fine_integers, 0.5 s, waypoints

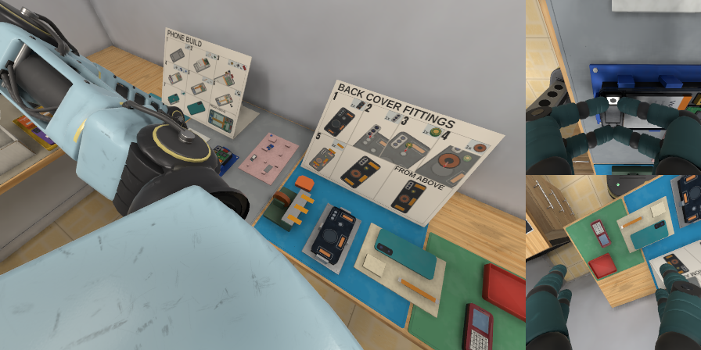R 545 -164 332, 0 0 -100, 0 100 0, 112, tips 19 -66 131, 19 66 131, -19 66 131, -19 -66 131. L 131 536 25, 9 -20 -98, 91 41 0, 8, tips 19 12 109, 19 -12 109, -19 -6 108, -19 7 108. Base. Head 58 55. Camera 90 63 623, 30 48 -82, 85 -53 0
54454,-16363,33197,4,-31399,20,11170,1857,-6586,13115,1857,6570,13121,-1857,6571,13121,-1857,-6570,13121,13146,53552,2455,16020,24764,-1782,773,1857,1156,10891,1857,-1237,10901,-1857,-637,10803,-1857,656,10798,0,0,0,10121,9610

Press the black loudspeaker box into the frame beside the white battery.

54452,-16374,33167,4,-31395,24,11170,1857,-6583,13117,1857,6567,13123,-1857,6567,13123,-1857,-6567,13123,13183,53522,2446,16007,24749,-1800,1373,1856,1463,10883,1857,-1539,10899,-1857,-1354,10855,-1857,1314,10851,-15,1,2,10119,9610
